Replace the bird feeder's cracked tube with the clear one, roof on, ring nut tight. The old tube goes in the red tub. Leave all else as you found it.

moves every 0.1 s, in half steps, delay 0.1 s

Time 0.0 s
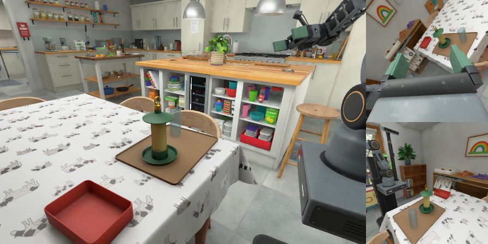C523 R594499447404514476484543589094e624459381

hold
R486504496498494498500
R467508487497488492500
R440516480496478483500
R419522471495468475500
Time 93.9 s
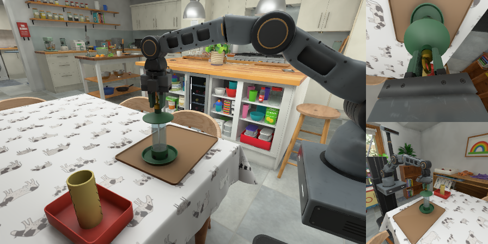C523 R477555415500600500592500462025e556494384

R500500500500612502500
R500500500500612500500
R500500500500612500500
R500500500500612502500
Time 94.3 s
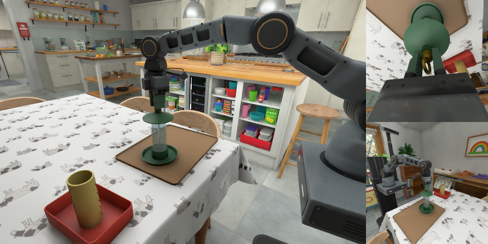C523 R477555415500600500533500406025e556494384

R502500500500610502500
R502500500500610500500
R500500500498612500500
R500500500498612500500
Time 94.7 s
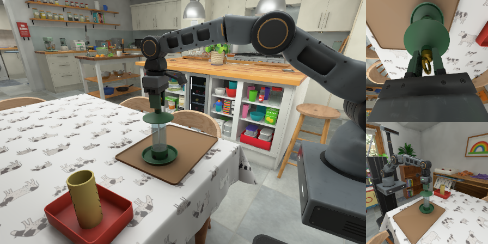C523 R477556415500600500452500412025e556494384

R500500500500612502500
R500500498500610502500
R500500498498610502500
R500500500498612502500
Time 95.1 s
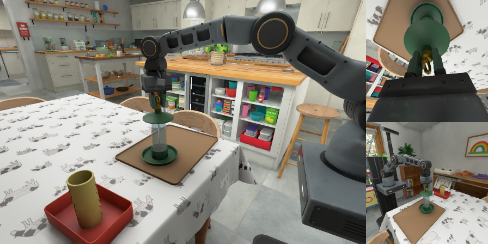C523 R477556415501600500403501477025e556494384

R500500500498612502500
R500500500500612502500
R500500498500612502500
R500500500500610502500
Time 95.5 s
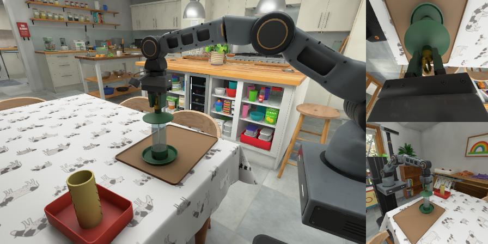C523 R478556415501600500418501557025e556494384

R500500500500610502500
R500500500500612502500
R498500500500612500500
R498500500500604500521
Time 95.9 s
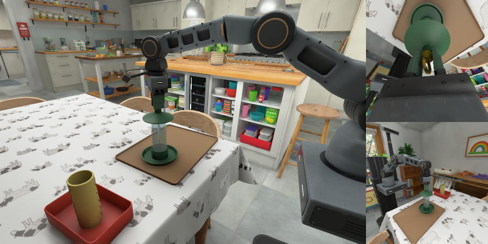C523 R477556415500600500487500599025e556494384

R500500500500564500500
R500500500500522500500
hold
R500500500
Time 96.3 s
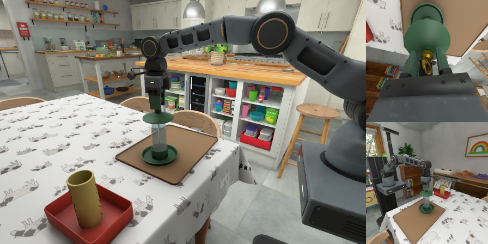C523 R477556415500600500516500599046e556494384

hold
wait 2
R500500500500454500500
R500500500500408500500
R500500500500390500500
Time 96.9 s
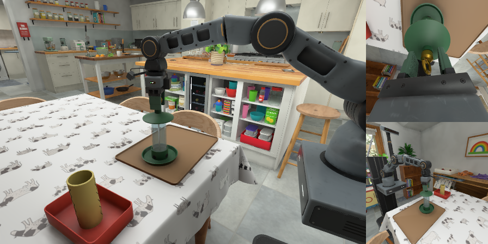C523 R477556415500600500493500600046e556494384

R500500500500388500500
R500500500500388500500
R500500500500390500500
R500500500500390500500
